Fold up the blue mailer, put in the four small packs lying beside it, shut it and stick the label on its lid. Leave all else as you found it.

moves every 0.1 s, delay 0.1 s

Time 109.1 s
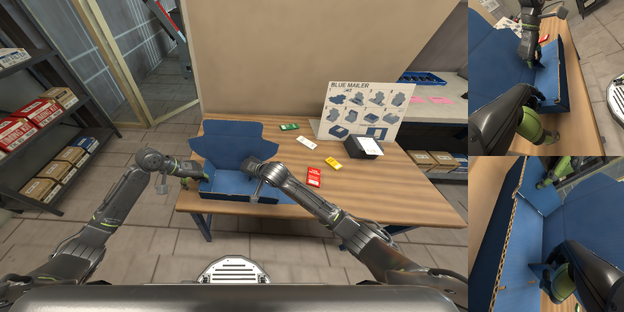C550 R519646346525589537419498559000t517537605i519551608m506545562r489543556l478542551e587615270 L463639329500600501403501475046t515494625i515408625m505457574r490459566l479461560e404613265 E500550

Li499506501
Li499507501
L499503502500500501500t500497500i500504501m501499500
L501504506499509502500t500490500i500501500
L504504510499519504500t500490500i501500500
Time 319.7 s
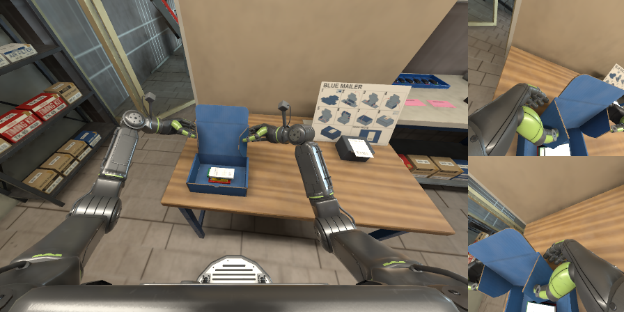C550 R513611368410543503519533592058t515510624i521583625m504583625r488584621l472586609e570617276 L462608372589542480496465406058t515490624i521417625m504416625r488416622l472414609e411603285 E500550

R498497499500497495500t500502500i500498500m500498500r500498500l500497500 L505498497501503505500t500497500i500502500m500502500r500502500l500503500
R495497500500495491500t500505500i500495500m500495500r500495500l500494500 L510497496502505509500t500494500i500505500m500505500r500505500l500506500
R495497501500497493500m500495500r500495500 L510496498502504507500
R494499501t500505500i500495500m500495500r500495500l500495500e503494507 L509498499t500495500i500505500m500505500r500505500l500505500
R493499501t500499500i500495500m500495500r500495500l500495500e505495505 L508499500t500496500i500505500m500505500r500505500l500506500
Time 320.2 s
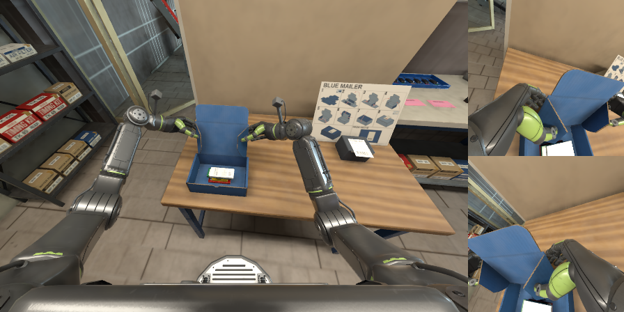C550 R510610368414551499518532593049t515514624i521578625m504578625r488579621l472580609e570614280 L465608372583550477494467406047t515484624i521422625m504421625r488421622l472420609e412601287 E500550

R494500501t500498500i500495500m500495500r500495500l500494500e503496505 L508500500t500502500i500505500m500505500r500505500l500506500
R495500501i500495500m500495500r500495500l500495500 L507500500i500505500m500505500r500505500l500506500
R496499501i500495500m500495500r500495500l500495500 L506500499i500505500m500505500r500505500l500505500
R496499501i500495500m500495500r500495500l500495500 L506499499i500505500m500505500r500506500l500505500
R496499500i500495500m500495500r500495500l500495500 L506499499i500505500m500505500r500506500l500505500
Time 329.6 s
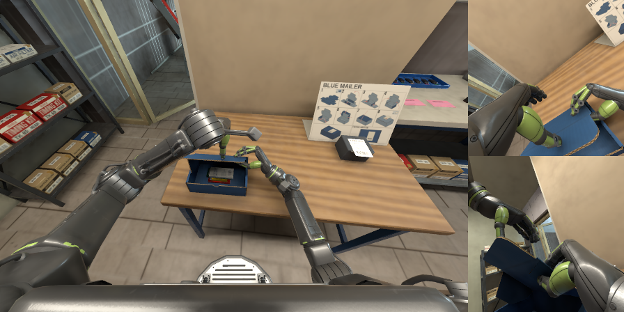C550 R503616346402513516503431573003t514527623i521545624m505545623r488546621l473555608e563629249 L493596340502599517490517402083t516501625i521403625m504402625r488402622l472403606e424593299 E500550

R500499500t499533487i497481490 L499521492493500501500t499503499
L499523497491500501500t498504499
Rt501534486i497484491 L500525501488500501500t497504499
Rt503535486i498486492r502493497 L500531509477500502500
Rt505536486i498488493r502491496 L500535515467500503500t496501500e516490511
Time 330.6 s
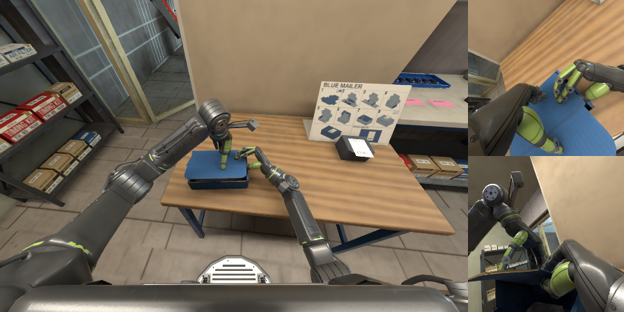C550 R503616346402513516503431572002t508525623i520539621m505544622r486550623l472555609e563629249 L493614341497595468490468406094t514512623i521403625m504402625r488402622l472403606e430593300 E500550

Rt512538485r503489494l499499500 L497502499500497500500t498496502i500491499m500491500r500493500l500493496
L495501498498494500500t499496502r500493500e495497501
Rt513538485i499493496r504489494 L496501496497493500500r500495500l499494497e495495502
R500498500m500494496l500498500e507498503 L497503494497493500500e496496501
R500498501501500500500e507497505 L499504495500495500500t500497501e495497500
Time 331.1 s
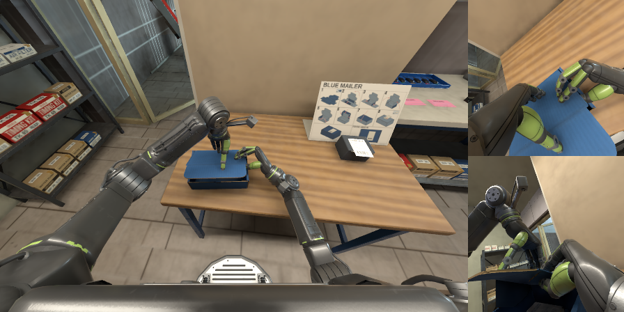C550 R503616345402512516503431572002t509524623i520539621m505544622r488550623l472555609e564629249 L492614340500593463500463407096t514510623i521394624m504394625r487393622l472397603e429591301 E500550

R500498503502500500500t513539485i499494497l499497499e503498506 L499504497e493498499
R501498504503501501500t513539484i499495497m499493495e499499507 L499506499503500500500t501498500e493498499
R501498506504501501500t514539484r501490494l499497499e496499508 L499508501504501500500t501499500e493498499
R501497506504501501500 L499508502504501500500t501499500m500501501e494500498
R501496505504501500500i499497498m500495497r501491495 L499509503504500500500t500499500e496502498
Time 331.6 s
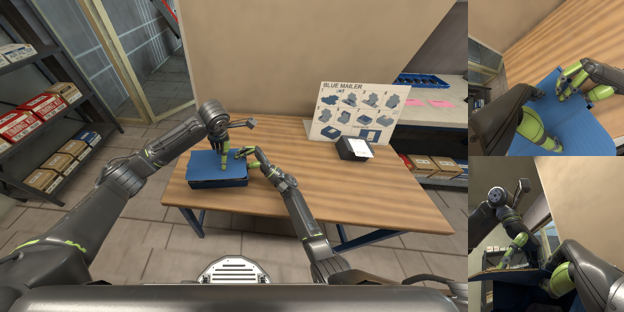C550 R503617347402511516503426567003t510523624i520538621m504544622r488549622l472554609e563629252 L492615341500594467501467406096t515511623i521394624m504394625r487393622l472396602e426589302 E500550

R501496504503501500500t515540484i499498499m501496498 L500509502504500500500
R502495503502501501500i499499499m501497498l500498500 L500509500504500501500
Rt516540483 Lt501496501m500499500
R501494501i500495497m501495497l500497499 Lt502496501m500498500
R501494501500500501500i500495497m501496497 L499506498501500500500t502495501m499498500
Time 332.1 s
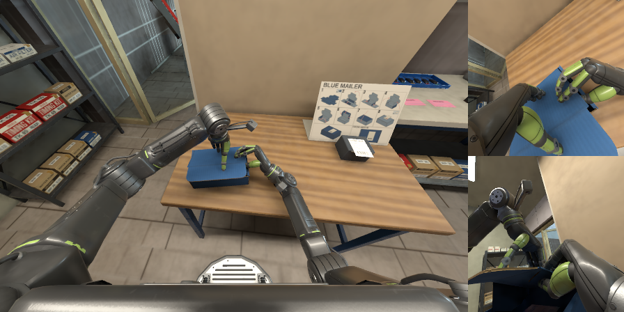C550 R503617348402511517503423564003t510524624i519540621m504544622r487549622l472553609e562628253 L492616343500596470501470404096t513513622i521394624m504394625r487393622l472396602e426589302 E500550

Rt516540483m501495497 Lt503495501
Ri500497498m500494496
Rt517540483i499497499
Ri499498499m500493496 Lt503497501
Ri499497499m501496498 Lt504497501
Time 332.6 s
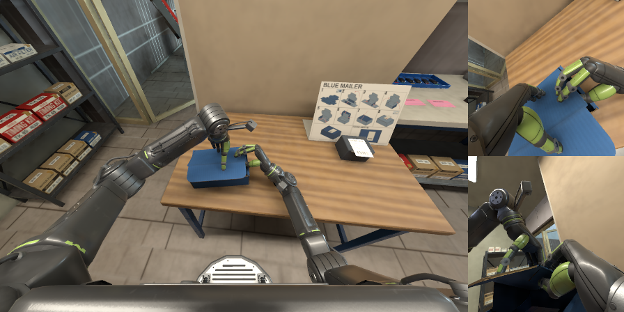C550 R503617349402510517503423563003t511524624i520541622m503544622r487548622l472552609e562628254 L492616343500596471500471404096t514512622i521394624m504392625r487393622l472396602e426589301 E500550

Rt517540483i499495498m501497499
Rm501497498l500498500 Lm499501500
Rm501496497
Ri501495497 Lt505496501
Rl500497499
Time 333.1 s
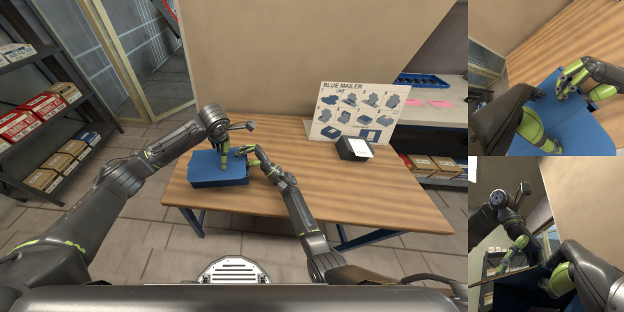C550 R503617349402510517503422563004t511524624i518540622m505544622r487548622l472552609e562628254 L492616343500596471500471404096t514512622i521394624m504393625r487393622l472396602e426589301 E500550

Rt518540482m500494496 Lm499502501
Ri501495498
Rl500497499
Rm500495497
Ri501494497 Lm499503501
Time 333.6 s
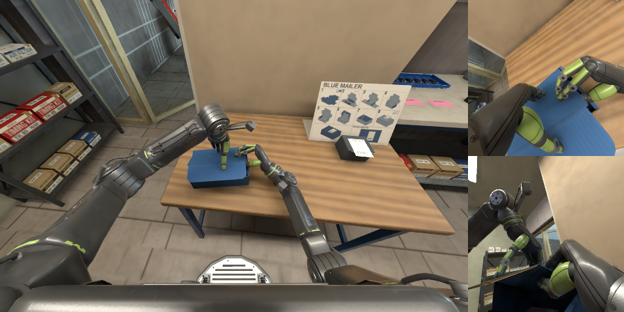C550 R503616349402510517503422563003t512524624i519540622m504544622r487548622l472551609e562628254 L492616343500596471500471404096t515512622i521394624m504393625r487393622l472396602e426589301 E500550

Rm501497498l500497499
Rt518541482m501499499
Ri501495498m501498499
Rm500495497
Ri501494497l501497499 Lt505496501
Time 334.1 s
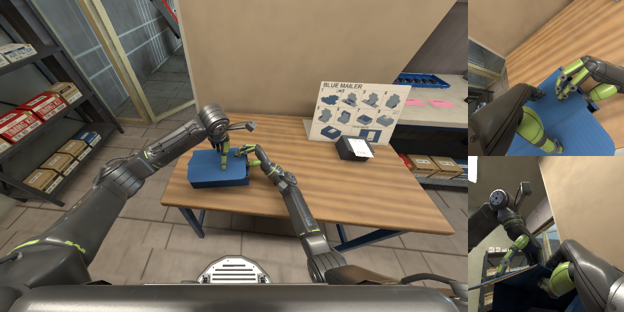C550 R503616349402510517502422563004t512524624i519540622m504544622r487547621l472551609e562628254 L492617343500596471500471404096t515512622i521394624m504393625r487393622l472396602e425589301 E500550

Rm501497498 Lm500503501
Rm501499500
Rr501494497l500497499
Rm501497498 Lm499504501
Rm501496497
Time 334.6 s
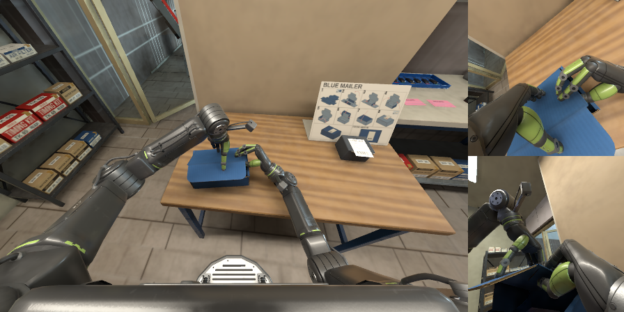C550 R503616349402510517502422563004t512524624i519540622m504544623r487547621l472550609e562628254 L492617343500596471500471404096t515512622i521394624m504393625r487393622l472396602e425589301 E500550

Rl500497499
Rm500495497
Rm500494496 Lt505496501
Rl501496499
Rm500496497
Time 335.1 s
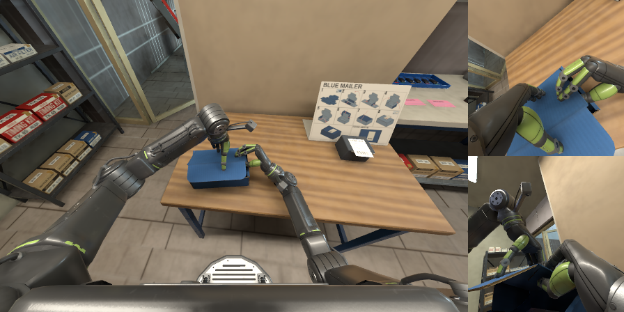C550 R503616349402510517502422563003t512523624i519540621m504544622r487547621l472550609e562628254 L492617343500596471500471404096t515512622i521394624m504393626r487393622l472396602e425589301 E500550

Rm501499500
hold
Rm500498499
Rm500495497
Lm500504500
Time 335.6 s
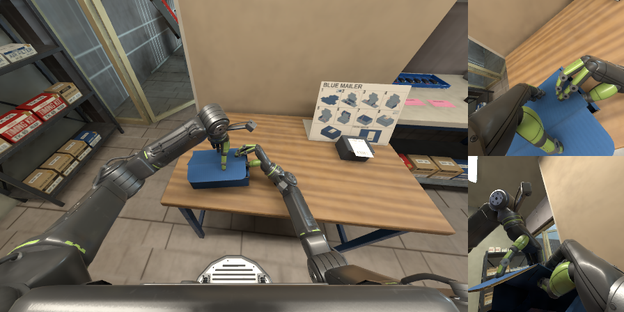C550 R503616349402510517502422563003t513523624i519540621m504544622r487547621l472549609e562628254 L492617343500596471500471404096t515512622i521394624m504394626r487393622l472396602e425589301 E500550

Rm501499499
Rm501501501
Rm501500500l501496498
Ri501494497m500496498
Rm500495497
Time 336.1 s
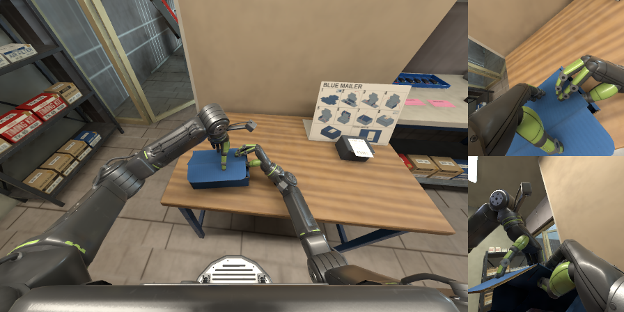C550 R503616349402510517502422563004t513523624i519540622m504544623r487547621l472549609e562628254 L492617343500596471500471404096t515512622i521394624m504394625r487393622l472396602e425589301 E500550

Rm500497498 Lm499503501
Ri500495497m501500500
Rm501501501
Ri500496498m501499500
Ri499500500m501496498 L500504497500499500500
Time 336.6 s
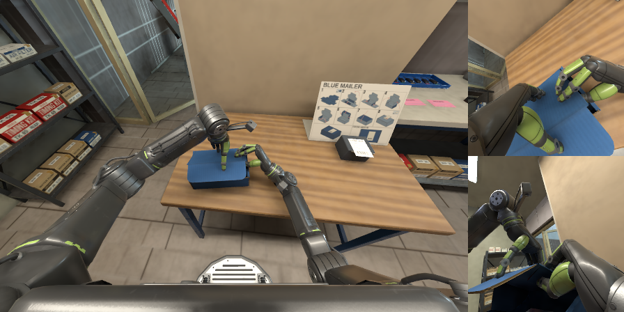C550 R503616349402510517502422563004t513523624i521540621m504545623r487546621l472549609e562628254 L492617343500596471500471404096t515512622i521394624m504394625r487393622l472396602e425589301 E500550

R499498500t517541482i499501501m500495497 L501500497497498500500
R499500500i498500500m500495496 L503496497493498500500
R499503501i499496498 L505492497491498500500m500502501e509489508
R499505501i498492496m501499499 L505490496490498499500e506484509
R499506501t513537483i498489495 L504490497493498499500m501498500e504485508
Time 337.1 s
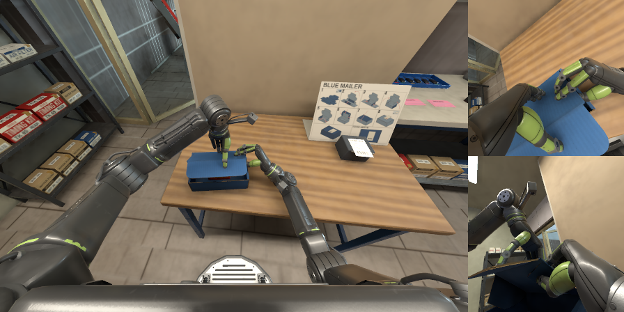C550 R503617349402510516503422563003t518528623i523545624m503546623r487546621l473547608e561628255 L493613342501591458502458410096t516510623i521394624m503396626r487393622l472396602e428585304 E500550

R499506501m502497499l500498500 L503492498495498500500m501498499e503488506
Rt508534484i494488494m502494497l501498500
Ri495487494m501493496 Lt502499500
Rt507533485i496486493m501491494 Lt501499500m500499500
hold
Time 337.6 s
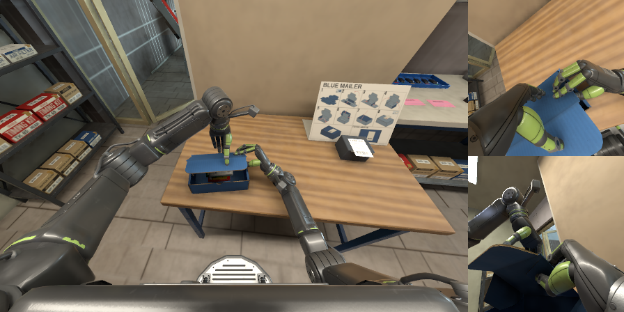C550 R503618350402509517503422563002t521529623i522546624m504546624r487546621l475546608e561628256 L494611342502588453504453412096t518509623i521394624m504394625r487393622l472396602e429582306 E500550

R499505499t506533485m502494497 Lt500499500
Lt498503501
Rt505533485i498485493 Lt498504500i500497498m500499499
Rm501491494 Lt497511497i500488494m500493496r500496498l500498499
Rt504533485m500490493 Lt500519490i500482489m500485491r500492495l499493495
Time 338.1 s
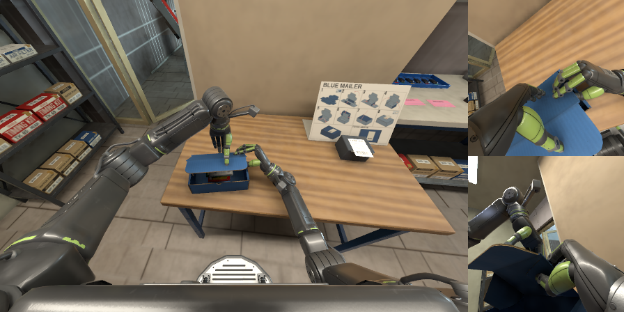C550 R503618350402509517503422562002t520529623i521547624m505547624r487546621l474546608e561628256 L494611342502588453504453412096t516512623i521394624m504393625r487393622l472396602e429581306 E500550

Lt500522485i500480486m500484489r500482488l499487490
Rt503533486m501491495r502494497 Lt502517488i501484487m500484488r500481486l499485487
Rm500490494 Lt499508491i501491490m500489491l498486486
Lt499503496r500492493
Rt502532486i498484492
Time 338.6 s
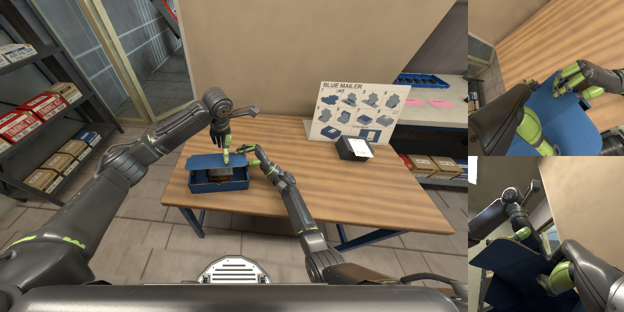C550 R503617350402509517504422563002t520529623i521547624m505547624r488546621l474546608e561628256 L494611342502589454504453412096t515536607i521371608m504370609r487371606l470379588e429582306 E500550

L500500499l499496496
Rt501532486m500489493 L503506497500498500500e499499500
L505513496499497500500e498498500
R499505499 L504515496500498500500e497500499
R499504499 L502515496503499500500
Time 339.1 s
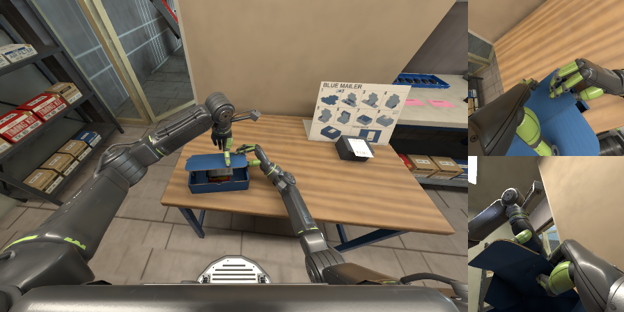C550 R503617350402509517503422563002t519529623i521547624m504546623r488546621l474546608e561628256 L495616341503588453506453412096t514537606i521370607m504370608r487369604l469375583e429581306 E500550

R499503499t500532486i498485492m501490493 L500514495506500500500
R499501499 L500514496508500500500
R499500499 L499514497509500501500t502500501
R500499500 L500513499509500501500
R500498499t500534486i499488494m501491495 L500509498
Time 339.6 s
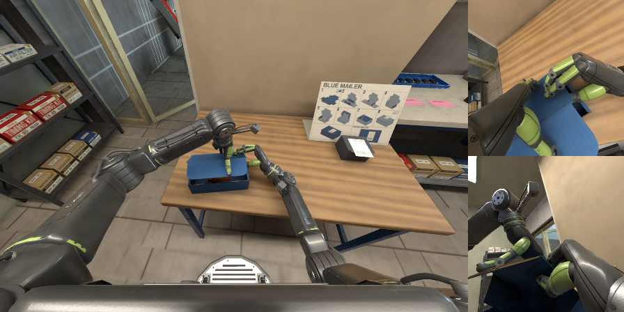C550 R503618350402510517503423563003t518527623i520545624m504546623r488546621l473547608e561628255 L496623340503594465507465407096t515537606i521370607m504369608r487369604l469375583e426585304 E500550

L500505498t501499500
Lt501499500
R500497500t500534486i499487494m501491494
L499503498501500501500i500505504m500505504r500505504l501503504
L499502499502500501500t501500500i500512510m500512510r500512510l503509510
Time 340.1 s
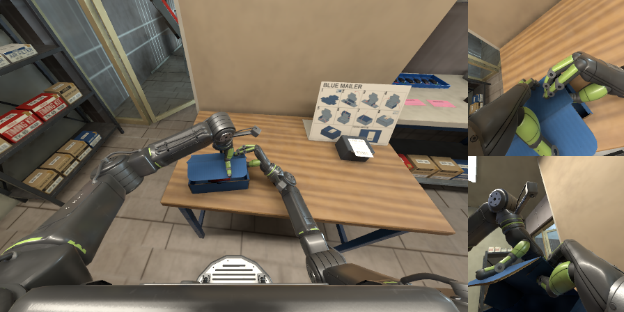C550 R503618350402510517503423563003t516527623i521544624m504545623r488546621l473547609e561628255 L496623341503594466507466406096t515537606i521371607m504370608r487370605l469375584e426586303 E500550

Ri498489494 L498500500503499501500i500512510m500512510r500512510
Ri498489495l503498499 L498501500503499501500i500513510m500514510r500512509l502510510
L498503500503500501500t500496503i499507504m500506502r500505503l500504503
Rt499534486i497490495 L498503500503500500500t500495504i499504501m500503499
L498503500503499500500l500499499
